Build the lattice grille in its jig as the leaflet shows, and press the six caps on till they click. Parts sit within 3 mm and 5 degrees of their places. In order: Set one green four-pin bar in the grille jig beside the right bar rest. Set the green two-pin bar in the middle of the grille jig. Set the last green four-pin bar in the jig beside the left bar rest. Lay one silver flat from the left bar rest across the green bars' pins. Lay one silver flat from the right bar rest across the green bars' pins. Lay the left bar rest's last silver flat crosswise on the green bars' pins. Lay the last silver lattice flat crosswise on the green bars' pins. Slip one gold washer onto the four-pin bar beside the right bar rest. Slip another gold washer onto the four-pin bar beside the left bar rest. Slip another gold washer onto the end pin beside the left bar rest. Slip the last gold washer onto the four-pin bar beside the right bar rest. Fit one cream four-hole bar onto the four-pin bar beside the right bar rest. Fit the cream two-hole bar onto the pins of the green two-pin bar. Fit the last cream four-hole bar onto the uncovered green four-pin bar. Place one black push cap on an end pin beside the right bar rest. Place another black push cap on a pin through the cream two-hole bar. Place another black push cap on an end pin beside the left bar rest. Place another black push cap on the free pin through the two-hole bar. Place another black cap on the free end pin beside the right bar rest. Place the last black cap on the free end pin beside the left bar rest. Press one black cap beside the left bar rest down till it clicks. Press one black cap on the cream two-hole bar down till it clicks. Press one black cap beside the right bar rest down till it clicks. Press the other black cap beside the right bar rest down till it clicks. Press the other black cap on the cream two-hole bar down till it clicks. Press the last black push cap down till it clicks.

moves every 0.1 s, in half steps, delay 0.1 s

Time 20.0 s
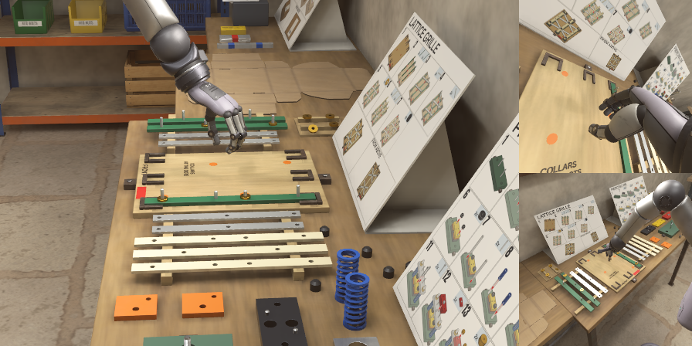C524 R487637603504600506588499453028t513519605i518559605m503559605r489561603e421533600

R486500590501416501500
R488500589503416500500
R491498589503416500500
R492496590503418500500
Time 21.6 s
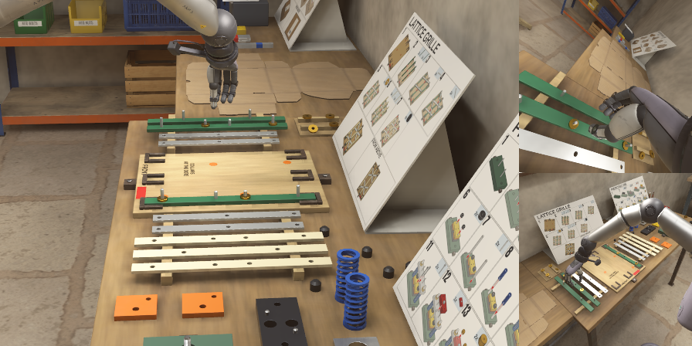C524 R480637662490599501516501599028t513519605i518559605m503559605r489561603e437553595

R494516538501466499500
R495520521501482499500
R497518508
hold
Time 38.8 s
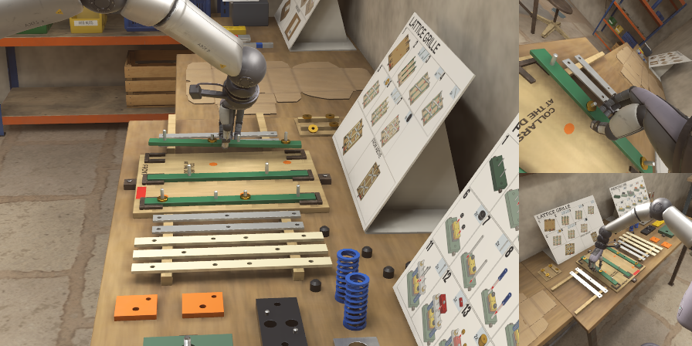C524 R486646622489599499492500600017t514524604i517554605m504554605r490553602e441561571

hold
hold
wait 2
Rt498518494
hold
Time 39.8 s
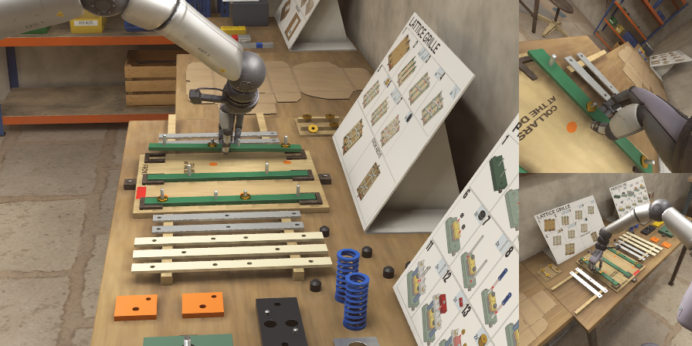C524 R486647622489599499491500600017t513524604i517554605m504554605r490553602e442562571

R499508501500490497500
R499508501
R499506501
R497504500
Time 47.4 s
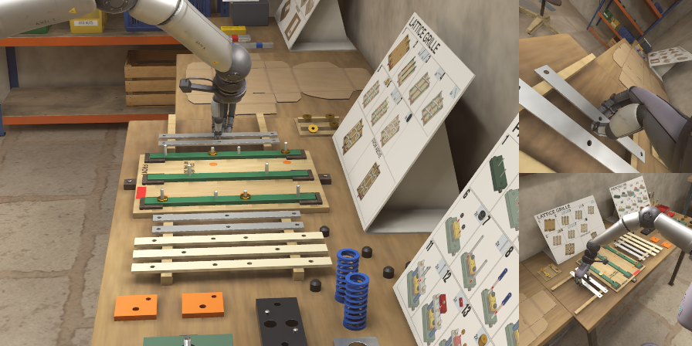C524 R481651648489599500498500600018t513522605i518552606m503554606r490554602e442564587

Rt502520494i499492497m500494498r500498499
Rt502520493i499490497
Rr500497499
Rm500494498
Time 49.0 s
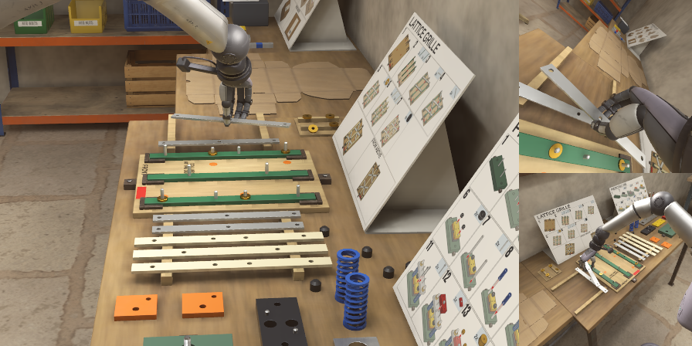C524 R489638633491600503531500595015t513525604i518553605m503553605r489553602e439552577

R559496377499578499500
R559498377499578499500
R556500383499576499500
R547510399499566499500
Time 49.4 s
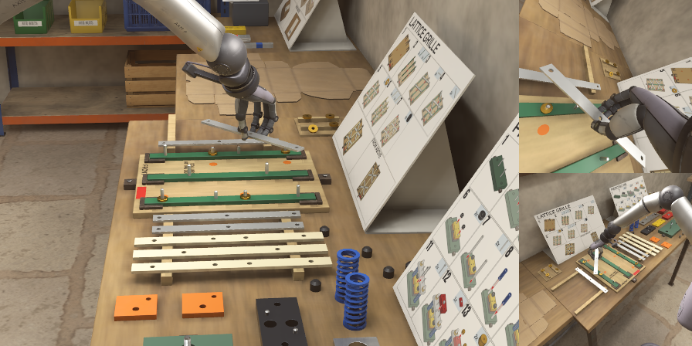C524 R499638612493600507569500572015t513525604i518553605m503553605r489553602e435548568

R535520423499550499500
R521526452499530499500
R510528478499516499500
R502518493
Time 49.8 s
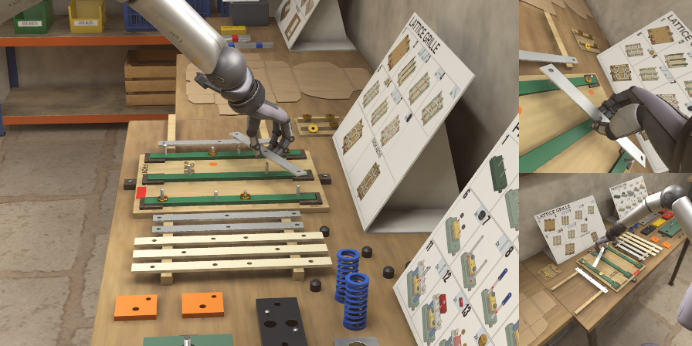C524 R505641600495600508586500551015t513525604i518552605m503553605r489553602e435548565

hold
hold
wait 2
Rt499518494
hold
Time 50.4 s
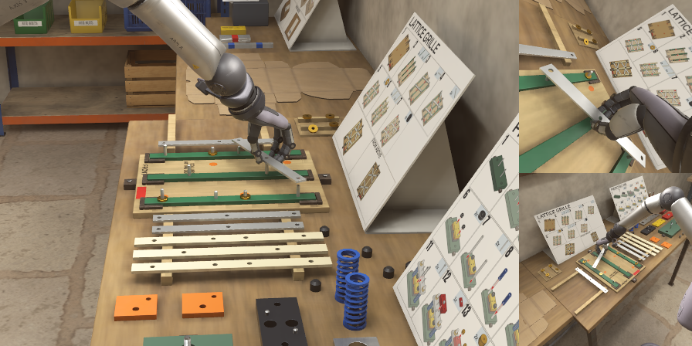C524 R505643599496600508587500549015t513525604i518552605m503553605r489553602e436550564

R497496503
hold
hold
hold
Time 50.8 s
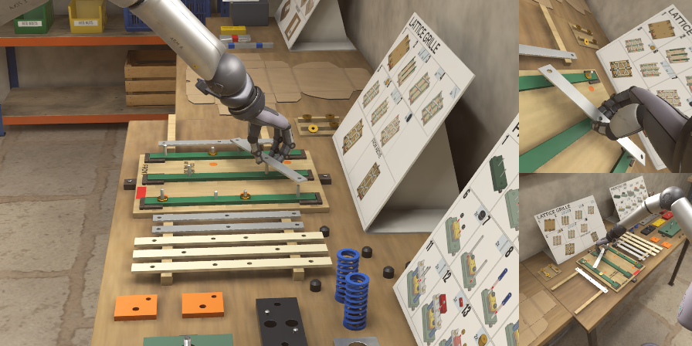C524 R505643600496600508587500549015t512525604i518552605m503553605r489553602e436550565

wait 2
R499500501500502500500
R499504501499504499500
R499508501
R499508501
R499506501500502500500
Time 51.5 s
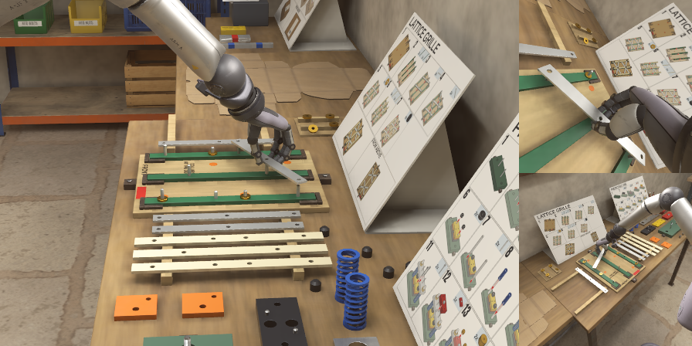C524 R505644600496600507588500548015t512525604i518552605m503553605r489553602e436550565

hold
hold
hold
hold
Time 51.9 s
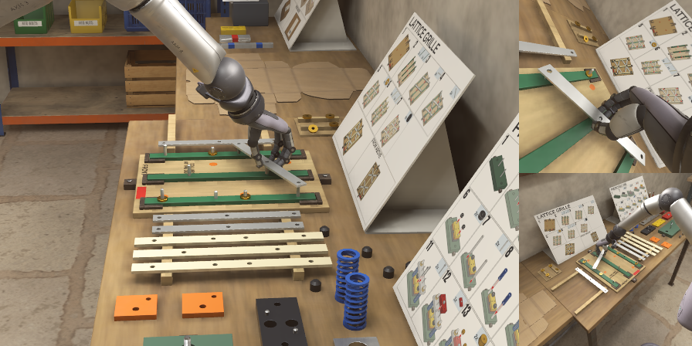C524 R505645600496600507588500547015t512525604i518552605m503553605r489553602e436551565

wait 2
R497502500
R497508500t501518494i499490497m501494497
R497514500503500503500
R499516499t501514496i499493498m501495498
R499510501504500502500t500505499i500497499m500498500r500499500
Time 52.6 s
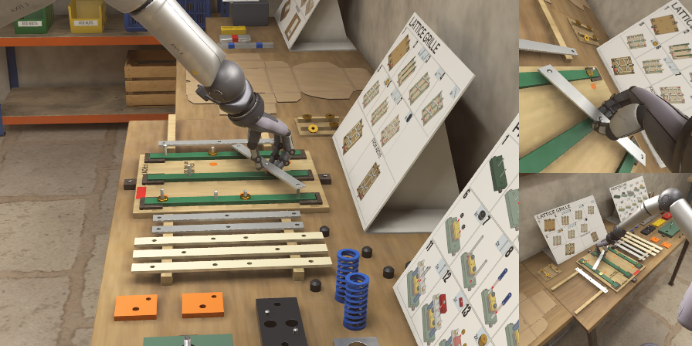C524 R505646599496600508588500547015t512525604i517552605m503553605r489553602e437552565

Rt500499500i501501500m499501500r500501500
Rt500498500i501502500m499502500r500503500
R497498500t500497500i500504500m500504500r500504500
Rt500496500i500505500m500506500r500505500
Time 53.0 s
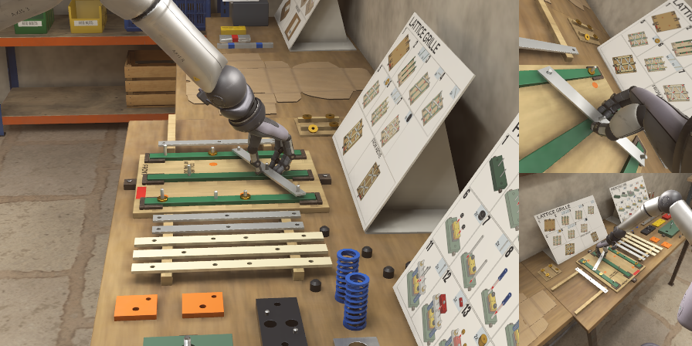C524 R505648600495599510588500547018t512523604i518553605m503554605r489554602e437553563

Ri500505500r500504500
Rm500503500
hold
hold
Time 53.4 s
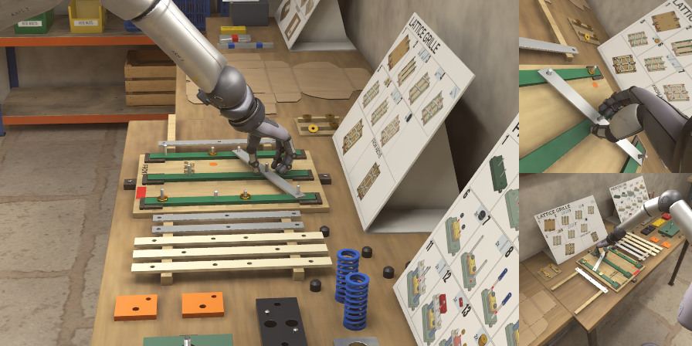C524 R505648599495599510588500547027t512519604i518559605m503560605r489560602e437554563

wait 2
R499486501
R497472500500498500500
R495452491500492500500
R487440477500482500500
R477446448500462500500e473476452
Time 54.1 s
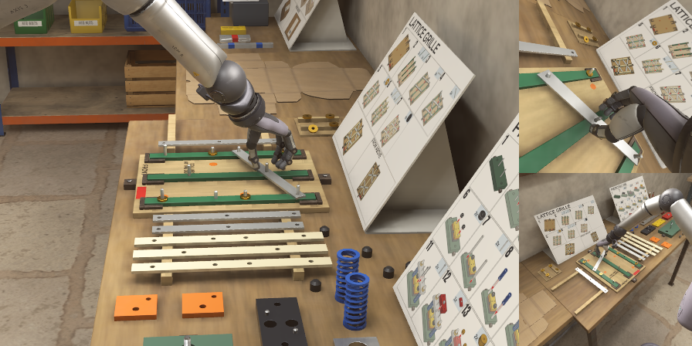C524 R505645599495599509588500548027t512519604i518559605m503560605r489560602e436551563

R469462423500444500500e474498429
R463480404500430500500
R459490397500422500500
R458496393500420500500
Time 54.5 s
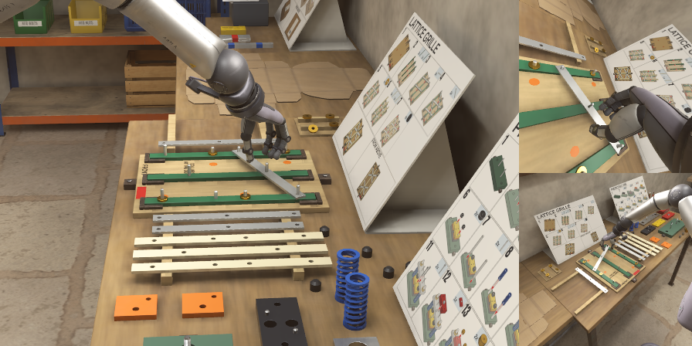C524 R501638588493599508572500570027t512519604i518559605m503560605r489560602e432549553

R457498391499420501500
R457500391499420501500
R459500397499422501500
R464504412499432501500
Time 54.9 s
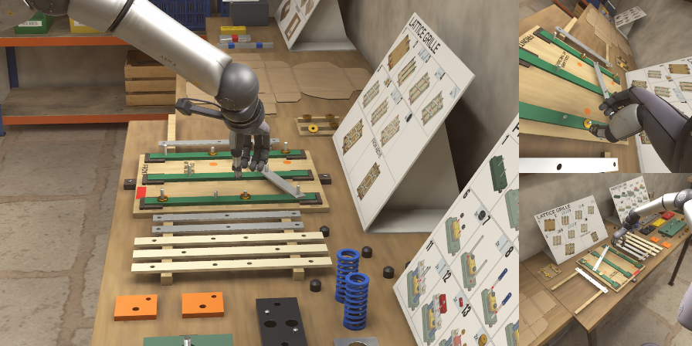C524 R494637570491599504533500594027t512519604i518559605m503560605r489560602e430556543

R470508430499446501500
R480516456500466500500
R488520478
R496516493500494500500
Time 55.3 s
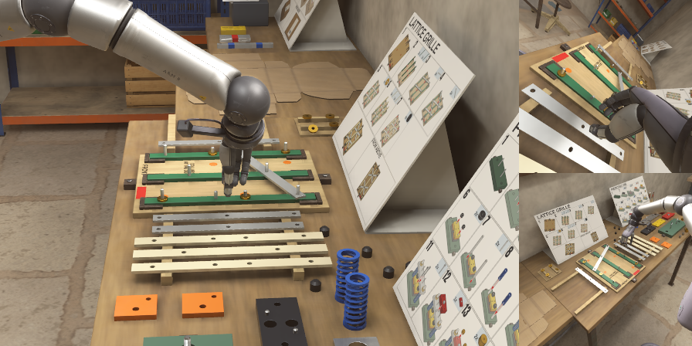C524 R489639557490599500500500600027t512519604i518559605m503560605r489560602e431562540

R499510499
hold
hold
hold
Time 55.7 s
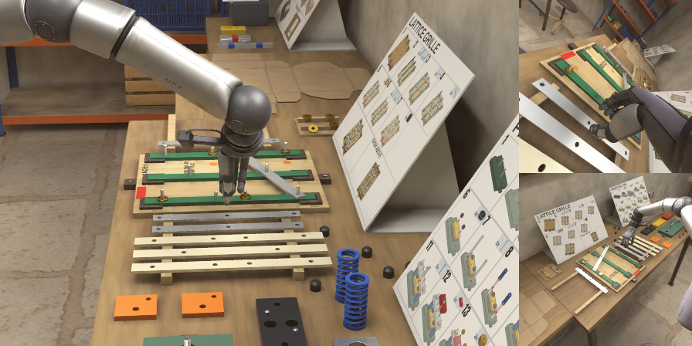C524 R488641556490599500497500600027t512519604i518559605m503560605r489560602e431564540

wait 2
R497508503
R497520503
R499536501
R499546501
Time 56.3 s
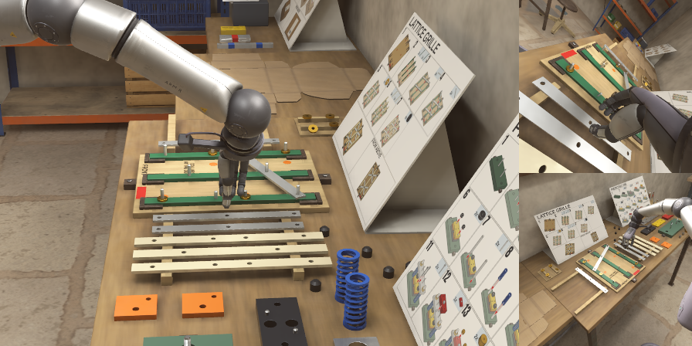C524 R488643556490599500497500600027t512519604i518559605m503560605r489560602e432565541

R499542501
R499532501
R499516501
hold
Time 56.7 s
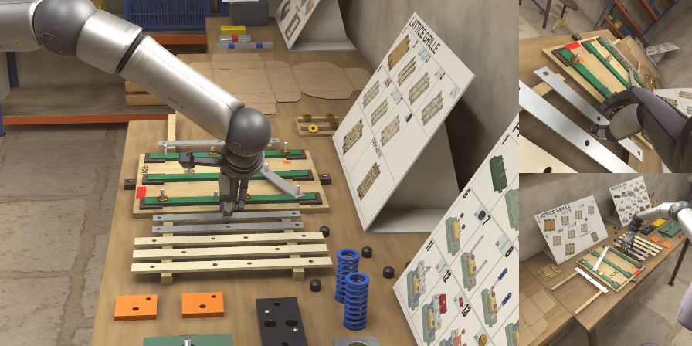C524 R488650556490599500497500600027t512519604i518559605m503560605r489560602e433569542

hold
Rt501505500i500496500m501496500r500496500
Rt501506500i500495500m501495500r500495500
Rm500495500
Rt500504500i500495500m500495500r500495500
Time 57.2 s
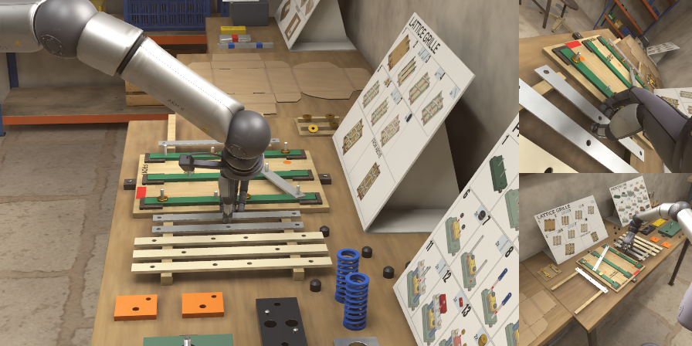C524 R488650556490599500497500600021t513523604i518556605m504557605r489557602e433570542

Rt500499500i500495500m500495500r500495500
Ri500495500m500501500r500501500
Rt501506498i500499499m500499499r500499500
Rt501516496i499496498m500497499r500498499
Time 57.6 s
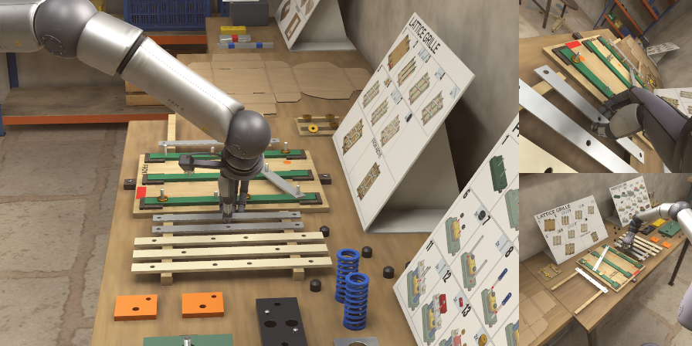C524 R488650556490599500497500600018t513522605i518552606m503554605r489554602e433570542

Rt502522493i499492497m500495498
Rt502521493i499490497m500494498r501497499
hold
Ri500488496
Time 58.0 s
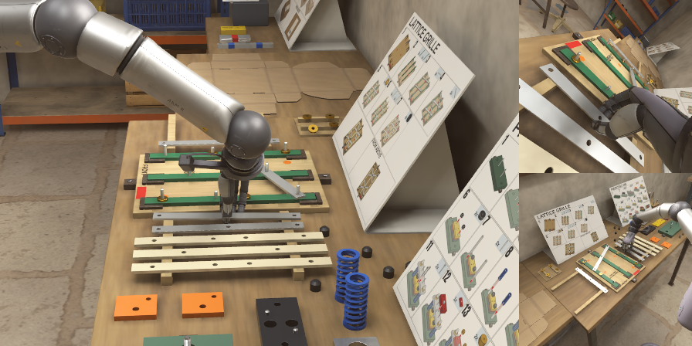C524 R488650556490599500497500600015t513526604i517553605m503553605r489554602e433570542

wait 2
R499488501
R497472503500502500500
R492448512500508500500
R486430526499518501500
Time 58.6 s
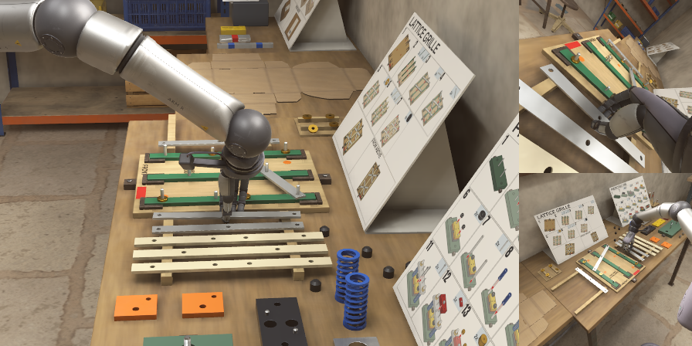C524 R488649556490599500498500600015t513526604i518553605m503553605r490553602e433569541

R474430552499538501500
R465444575500556503500e445410477
R457466592501570501500e446414484
R452482599503576503500t500519493
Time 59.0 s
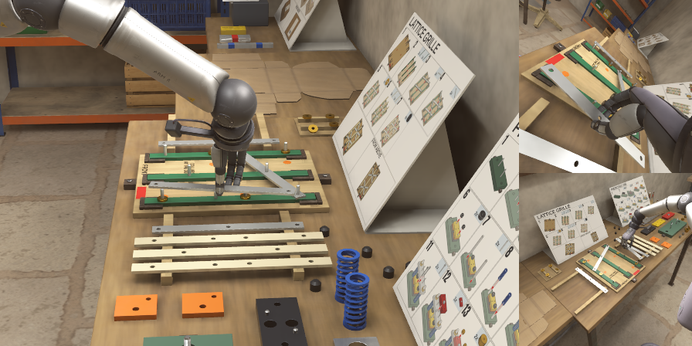C524 R485639563489599501515500599015t514526604i518553605m503553605r490553602e427557538

R450492603503578503500
R449496602503578503500
R450498601503578503500
R452500596503574503500
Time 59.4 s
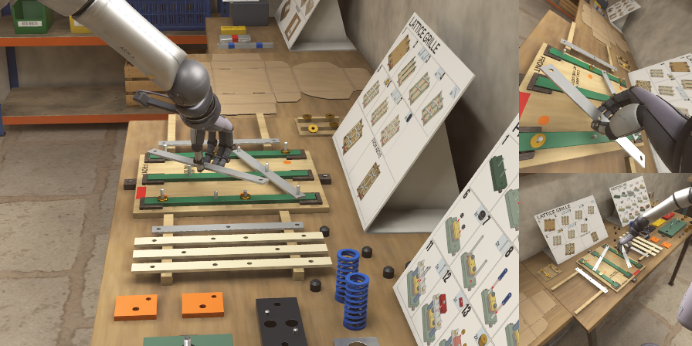C524 R478637580489599507556500583015t513526604i518553605m503553605r490553602e419545538

R459508580501564501500
R468518561501548501500
R480526537500530500500
R489528518
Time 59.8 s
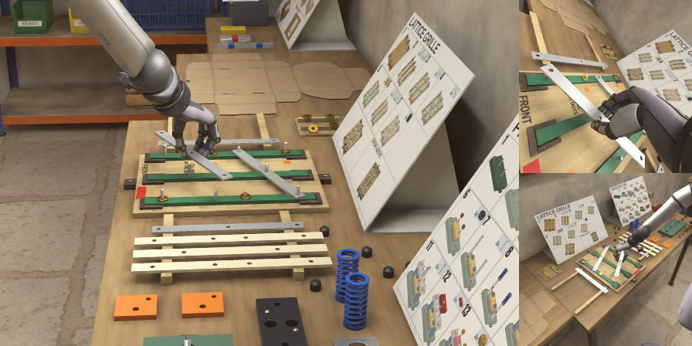C524 R471639595492599512584500554015t513526604i518553605m503553605r490553602e420540544

R495518507
hold
hold
hold
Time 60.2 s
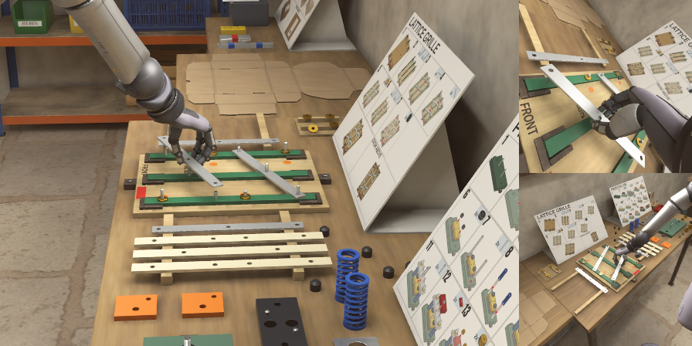C524 R470642596492599513586500550015t513526604i518553605m503553605r490553602e421542543

hold
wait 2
R500508500
R500514500501502501500
R500514500t500518494m501493497r500498499
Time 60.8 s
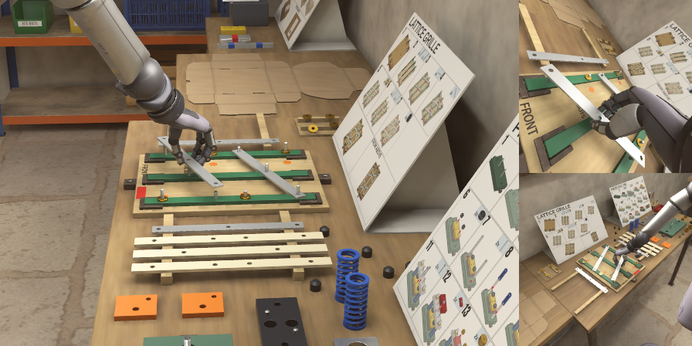C524 R470643596492599513586500551015t513526604i518553605m503553605r490553602e421543543

hold
hold
hold
hold
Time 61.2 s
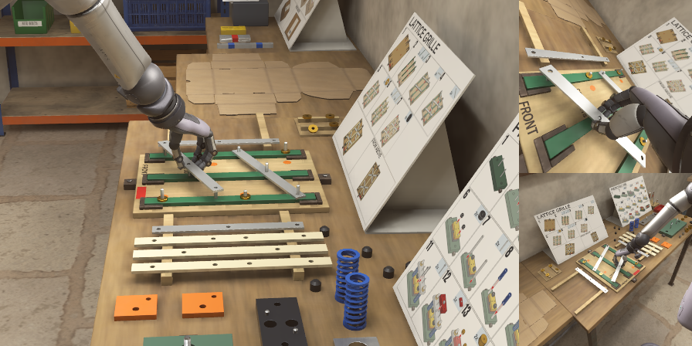C524 R470645596492599513587500550015t513525604i518553605m504553605r490553602e422545542

hold
R499498501
hold
hold
R499502501
R500506503503500500500
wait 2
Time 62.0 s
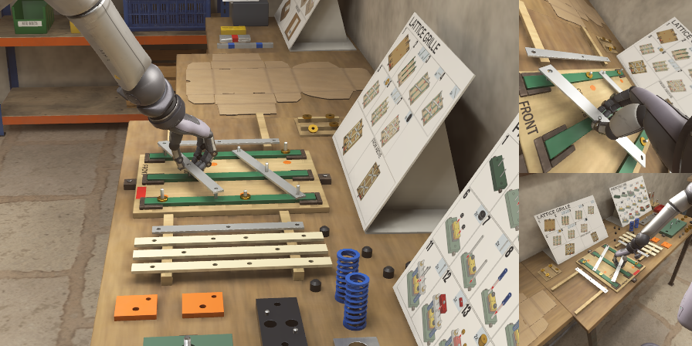C524 R470645596492599514587500550015t513525604i518553605m504553605r490553602e423545542

hold
hold
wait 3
R499506501496500498500
R499514501495500497500t500515495i499492497m500496498r500499500
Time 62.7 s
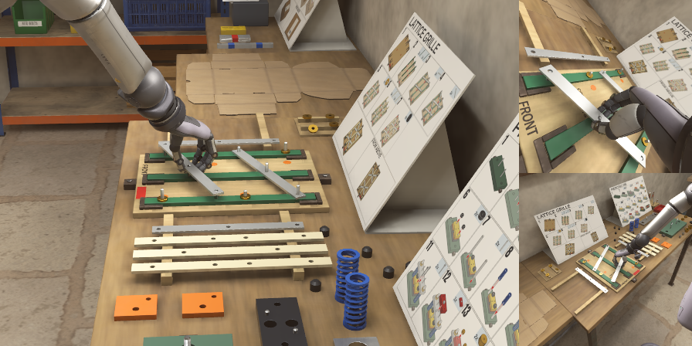C524 R471646596492599514587500550015t513525604i518552605m504553605r490553602e423546541

R499514501495500497500t500505499i500497499m500498499r500499500
Rt500499500i500501500m500501500r500501500
Rt500498500i500502500m500502500r500502500
Rt500497500i500503500m500503500r500504500
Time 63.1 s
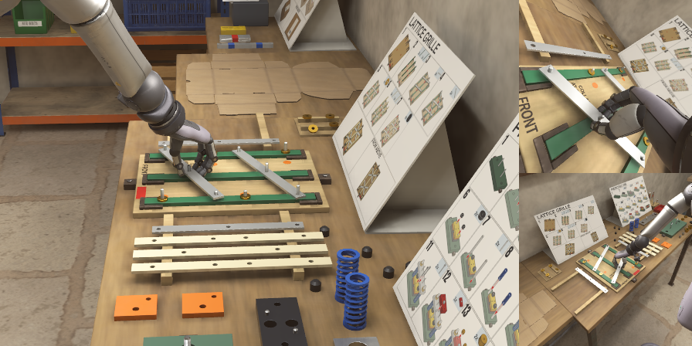C524 R471648596493599512587500550017t513524605i518554605m504554605r490554602e424547542

Rt500495500i500506500m500505500r500506500
hold
Rm500503500
hold
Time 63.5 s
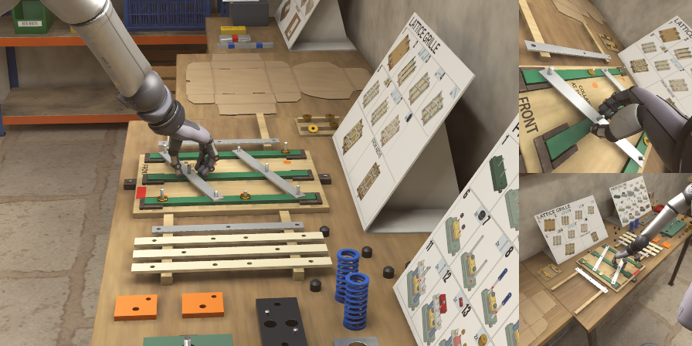C524 R471648596493599512587500550027t513519605i518559605m504558605r490559602e424547542

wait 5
R499500501
hold
hold
R499488501
R500474503
R502454511500492500500
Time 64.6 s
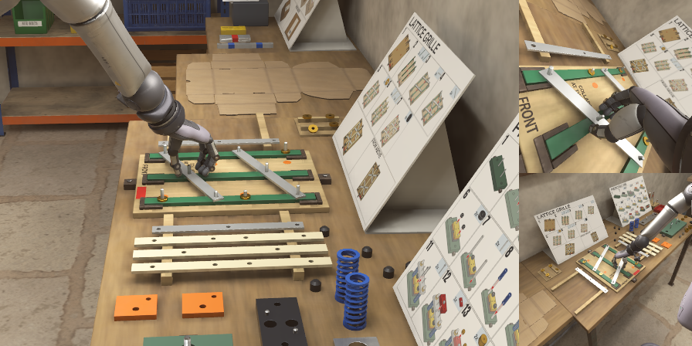C524 R470647596493599512587500550028t513519605i518560605m504559605r490560602e424547542

R507442526499482499500
R513446553499462499500
R520462576497446500500
R523480595497432500500
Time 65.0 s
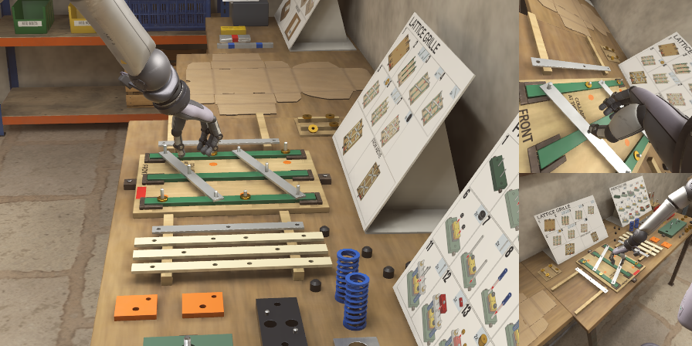C524 R472639601492599511580500560028t513519605i518560605m504559605r490560602e422540547

R527492605499426499500
R527498608499422499500e554534575
R526498611500420497500e554542581
R525498609500422497500
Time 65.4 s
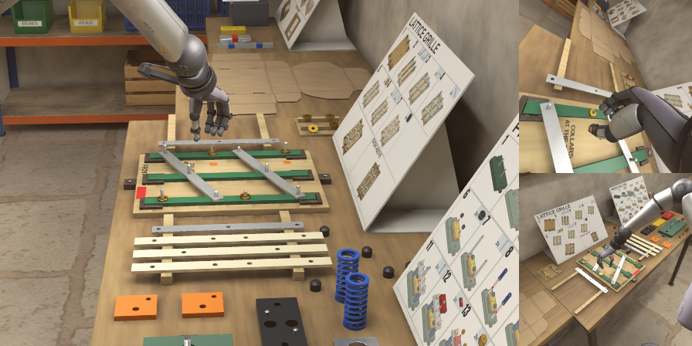C524 R477638618489599505548501588028t513519605i518560605m504559605r490560602e430542558

R525500606501424499500
R519504590501436499500
R516510572501450499500
R507516544501468499500
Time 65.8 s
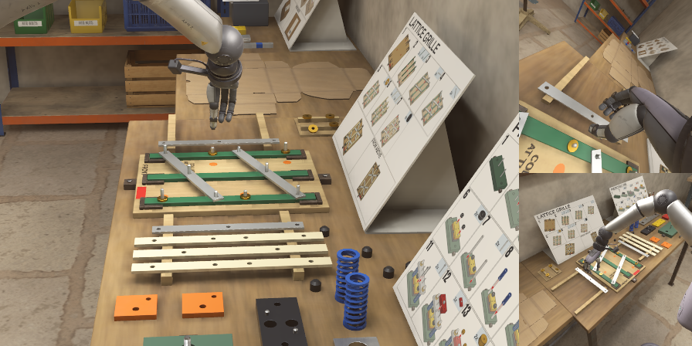C524 R481638634489599500508500600028t513519605i518560605m504559605r490560602e438551573

R503520524
R500516508
hold
hold
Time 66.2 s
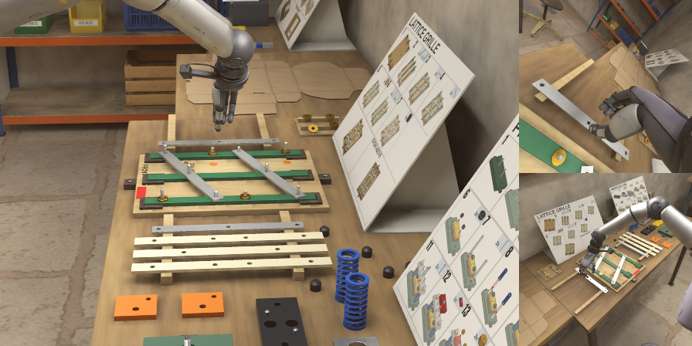C524 R482641638489599500497500600028t513519605i518560605m504559605r490560602e441557578

hold
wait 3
R499510501
R499522501
R499538501
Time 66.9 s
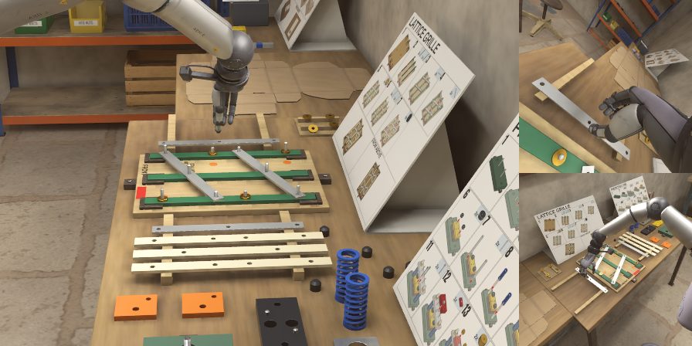C524 R482642638489599500498500600028t513519605i518560605m504559605r490560602e441557578

R499546501
R497542500
R497532500
hold
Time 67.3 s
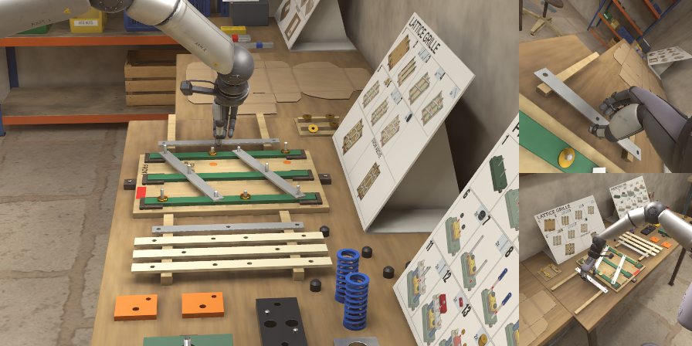C524 R482649638489599500498500600028t513519605i518560605m504559605r490560602e442562579

hold
R497500503
Rt500505500i500496500m499497500r500496500
Rt500506500i500495500m499496500
R499498501t500506500i500495500m500496500r500496500
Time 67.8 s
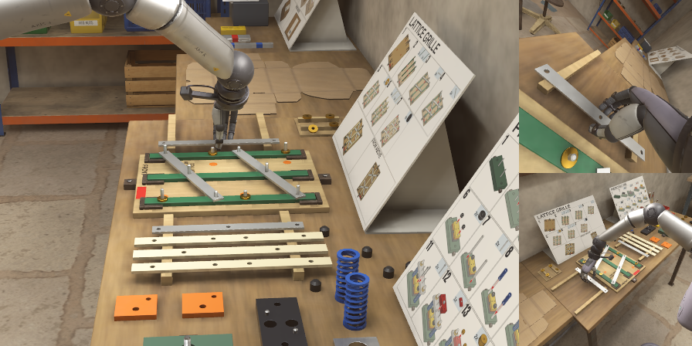C524 R482651638489599500498500600026t513519605i518559605m504559605r490559602e443564579

Rt500505500i500495500m500496500r500496500
Rt499500500i500495500m500496500r500496500
Rt500501500i500498500m500501500r500501500
Rt500509497i499497498m500499499r500499500
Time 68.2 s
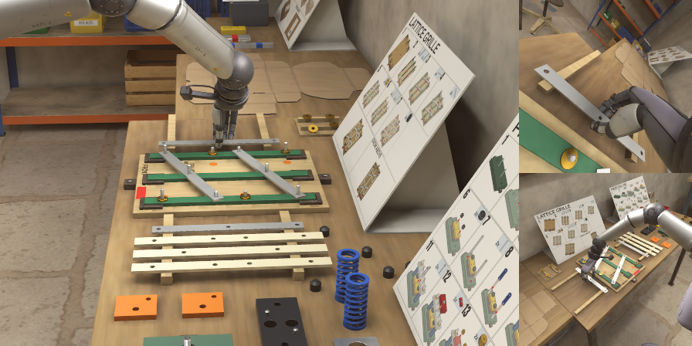C524 R482651638489599500498500600018t513523605i518553606m503554605r490555602e443564579

Rt502518494i499494497m500497498r500498499
Rt502522492i499490496m500495498
Rt502519493r500497499
Ri500489497
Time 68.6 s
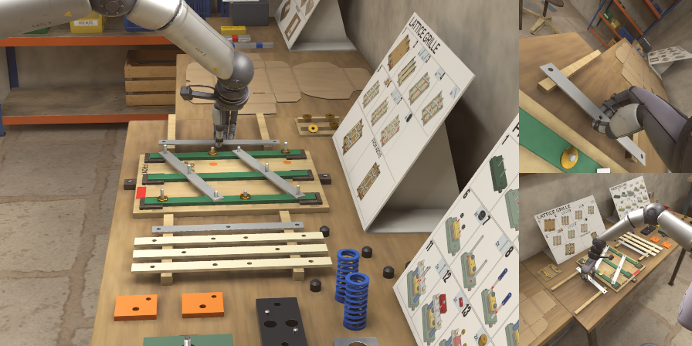C524 R482651638489599500498500600015t513526604i517554605m503554605r489555602e443564579

hold
hold
Ri500488496
hold
hold
R496496501
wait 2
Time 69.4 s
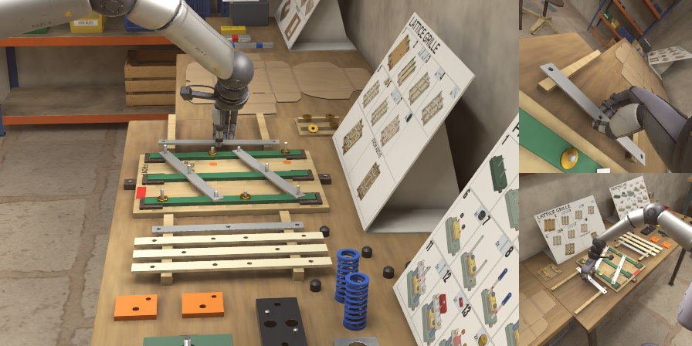C524 R482651638489599500498500600015t514526604i518554605m503554605r489554602e443564579

hold
R499486501
R499472499499498499500
R495448491499492499500t500517494
R491434481500482500500
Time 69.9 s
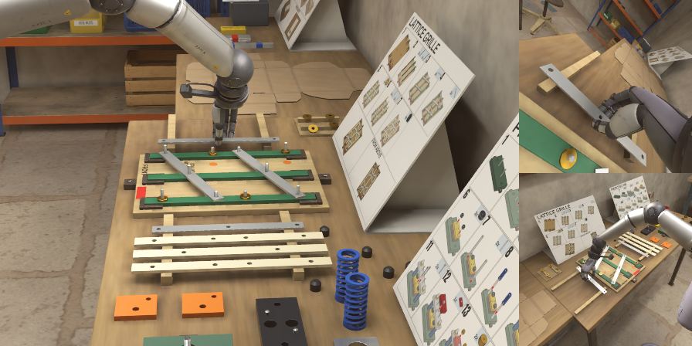C524 R482649638489599500497500600015t514526604i518554605m503554605r489554602e442562579

R485432460501464501500
R482446438500448503500
R479464422498434504500
R475482415497428503500
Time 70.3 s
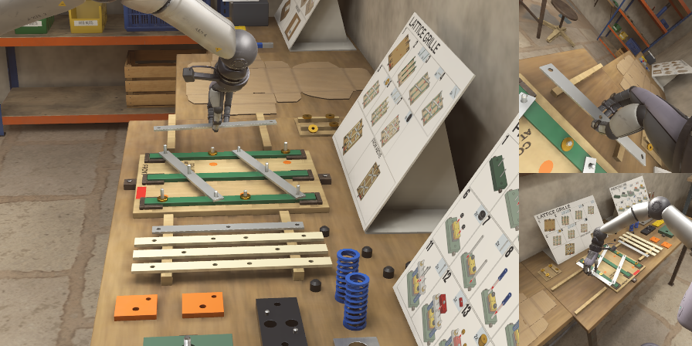C524 R480639633489599498481500598015t513526604i518554605m503554605r489554602e441557575

R474492411497424503500
R473498409497422503500
R473498409497422503500
R471498411497422503500
